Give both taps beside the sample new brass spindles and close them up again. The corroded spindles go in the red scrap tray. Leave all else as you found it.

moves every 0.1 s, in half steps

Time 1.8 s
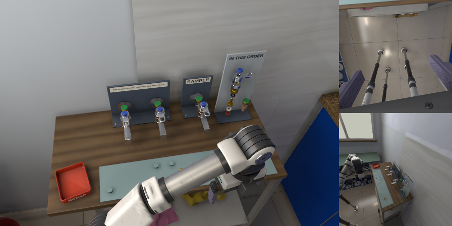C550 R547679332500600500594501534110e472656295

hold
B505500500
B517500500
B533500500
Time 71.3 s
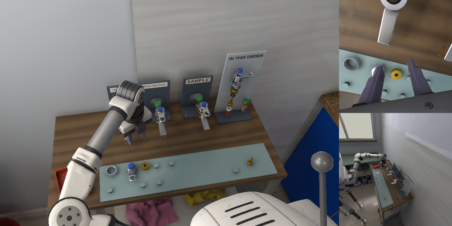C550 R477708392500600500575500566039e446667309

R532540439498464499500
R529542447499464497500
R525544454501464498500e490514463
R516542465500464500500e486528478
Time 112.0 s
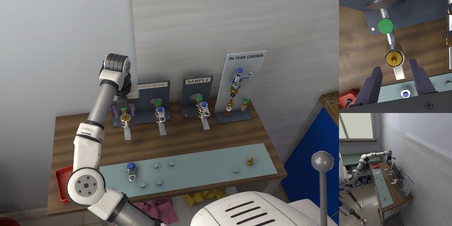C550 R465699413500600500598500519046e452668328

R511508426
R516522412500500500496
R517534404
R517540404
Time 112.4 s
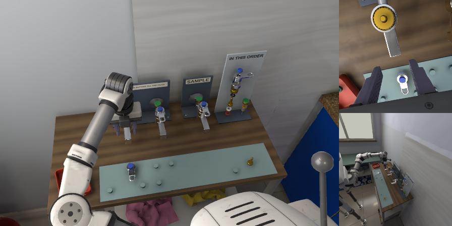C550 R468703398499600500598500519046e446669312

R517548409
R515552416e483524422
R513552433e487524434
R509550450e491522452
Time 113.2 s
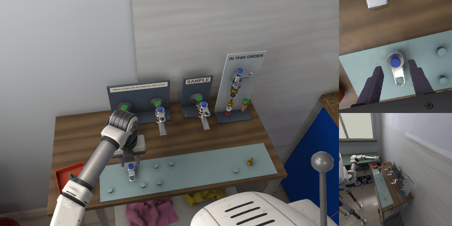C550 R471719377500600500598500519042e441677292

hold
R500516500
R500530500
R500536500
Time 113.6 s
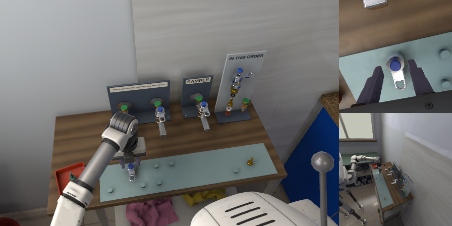C550 R471723377500600500598500519042e441679292

R499530502
R500522500
R502514501500500500460
R500508500500500500460
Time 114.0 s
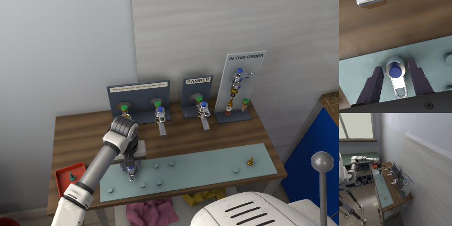C550 R471727377500600500598500519042e440681292

R499504502500500500460
R500502500500500500461
R500502500
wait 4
R500488500
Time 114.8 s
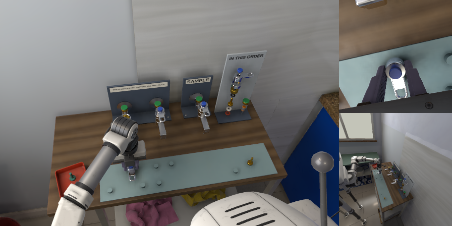C550 R471728377500600500598500519030e440681292

R499470502
R497444514
R494426528
R489420549
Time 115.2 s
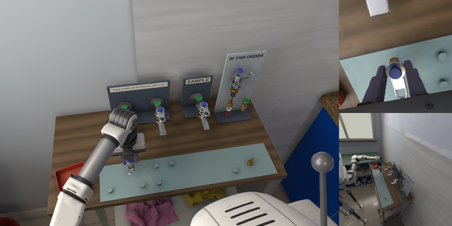C550 R471717380500600500598500519030e441676295

R487424567
R487432580500502500500
R484442588
R483450591
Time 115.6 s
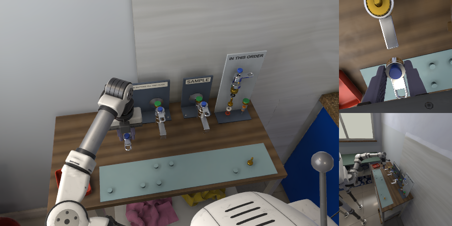C550 R468703396501600499598500518030e445670311

R484456594
R485470584
R487482572
R489498549
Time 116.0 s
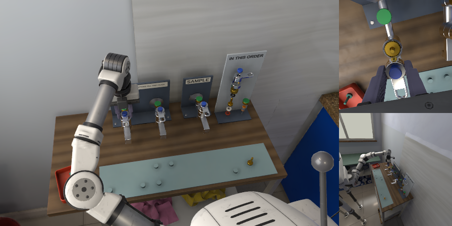C550 R466696413501600499598500518030e452667327

R494506528
R496508511
R499504504
hold
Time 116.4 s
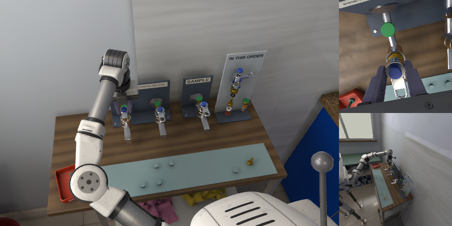C550 R465697417500600500598500518030e453667331

hold
R500508500
R500518500
R500520500
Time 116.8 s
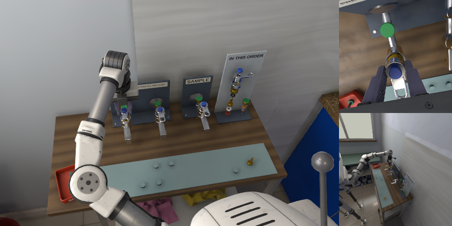C550 R465698417500600500598500518030e453668330

R500514500
R500508500
hold
hold
hold
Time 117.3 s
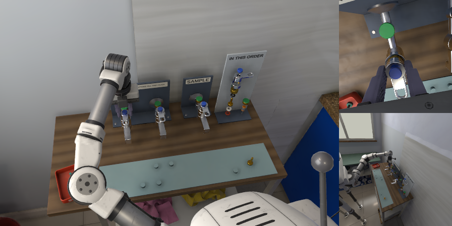C550 R465700417500600500598500518030e452669330

R500512500e498498493
R500524500
R500528500
R502532501
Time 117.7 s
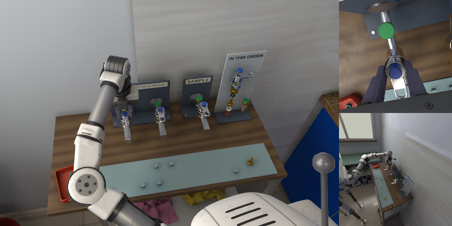C550 R465702417500600500598500518030e452669329

R502538501
R502542501
R500544500
hold
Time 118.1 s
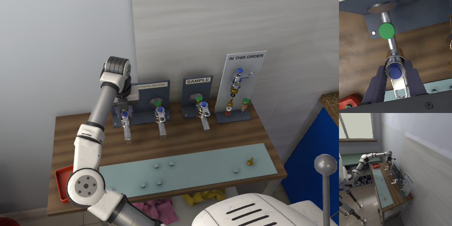C550 R465702417499600502598500518030e451669329

hold
R502530501
R502516501
R502506501
R502498501
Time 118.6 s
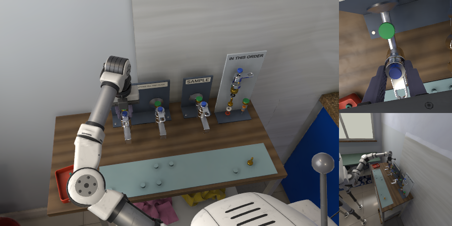C550 R465702417499600501598500518030e452669329

R502496501
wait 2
R502498501
R502500501500502500510
R502500501500502500509
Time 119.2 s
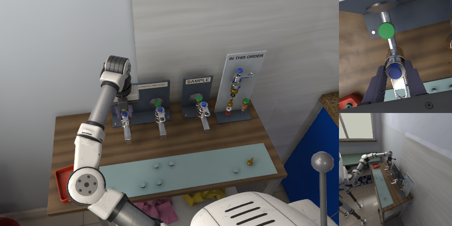C550 R465702417499600500598500518030e452669329

hold
hold
R500500500
hold
hold
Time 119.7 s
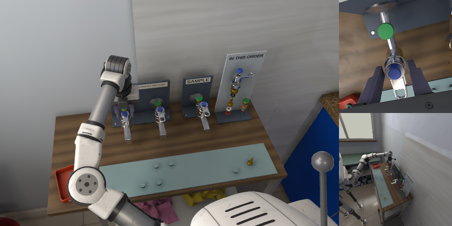C550 R465702417500600500598500518039e452669329

R500490500
R500478500
R500468500
R504464501500498500503
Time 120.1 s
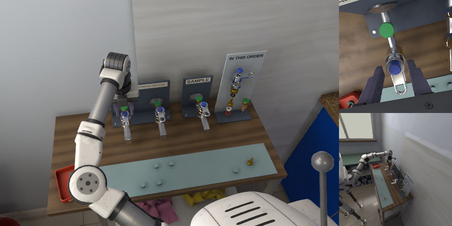C550 R465698417500600500598500518039e453667330

R523468506
R547474510
R576484514
R595494519
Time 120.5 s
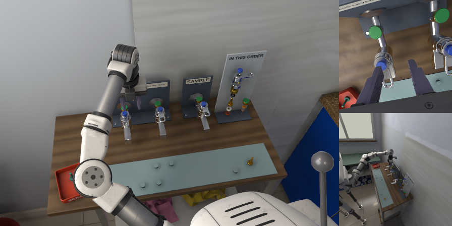C550 R474693418500600500598500518042e456664333

R601502521
R595508519
R578516515
R558524510499500497500
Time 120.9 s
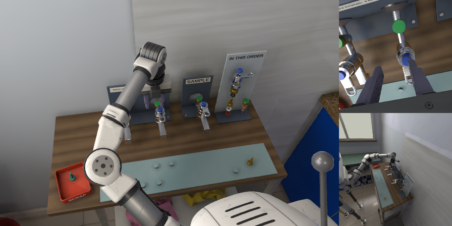C550 R493694422499600500598501518042e462663341

R532532505
R510536501
R500530500
R498520499500500500460
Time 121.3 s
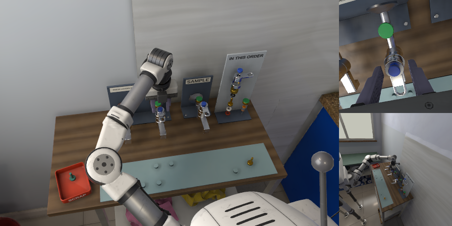C550 R497701423500600500598500518042e461666342

R500512500500500500460
R500506500500500500460
hold
R500500500500500500466
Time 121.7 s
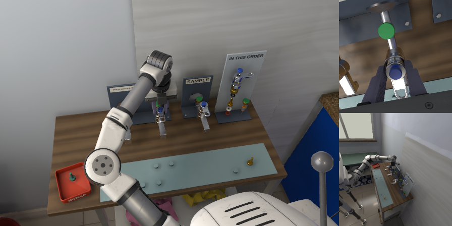C550 R497702423500600500598500519030e460667342

hold
R502500501
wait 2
R502490501
R502480501
